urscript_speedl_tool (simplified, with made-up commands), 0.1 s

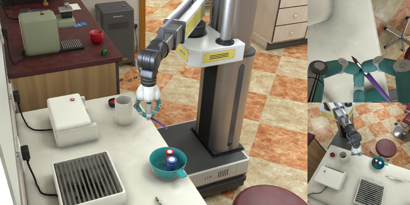R -12 843 1204, -2 100 -8, 90 -2 -43, 3, tips 0 -8 132, 12 6 133, -6 4 133. Camera 929, 1 54 84, 100 -1 0

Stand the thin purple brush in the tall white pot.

speedl(in_tool([-0.021, -0.031, -0.030, -0.24, -0.57, 1.08]), a=5)
rq_move(255)
set_thumb([0.000, 0.000, 0.000])
set_index([0.000, 0.000, 0.000])
set_middle([0.000, 0.000, 0.000])
